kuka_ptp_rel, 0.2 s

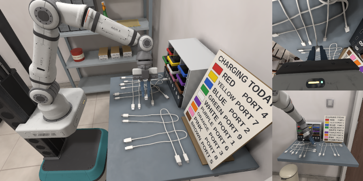R joints -4 22 98 -33 67 109, 584 -72 58, 1 -50 -87, 100 0 1, 15. Torso joints 321. Camera 559 -555 508, -3 75 -66, 100 0 -5

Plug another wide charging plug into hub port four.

PTP_REL {A1 -0.41, A2 -3.39, A3 -1.11, A4 0.22, A5 0.55, A6 -7.83}
GRIP(0.0)
